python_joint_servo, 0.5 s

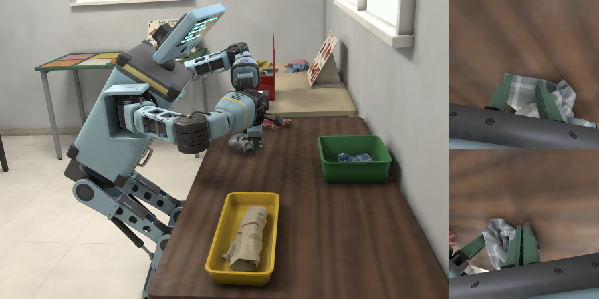R joints 125 49 -86 112 103 -70 63, 491 -132 44, 0 44 -90, -1 -90 -44, 2. L joints 141 16 -105 106 100 -74 124, 455 8 15, 4 -4 -100, 59 -81 5, 38. Torso joints 272. Base. Camera 582 -1757 645, -12 93 -35, 99 11 -6
right.servo_j([2.186, 0.856, -1.501, 1.962, 1.805, -1.227, 1.092])
right.gripper.move(0.002)
left.servo_j([2.460, 0.273, -1.824, 1.856, 1.743, -1.292, 2.162])
left.gripper.move(0.038)
torso.move(0.272)
base.move(0.000, 0.000, 0.000)

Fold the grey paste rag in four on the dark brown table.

right.servo_j([2.186, 0.856, -1.501, 1.961, 1.805, -1.227, 1.090])
right.gripper.move(0.003)
left.servo_j([2.450, 0.250, -1.831, 1.820, 1.766, -1.321, 2.141])
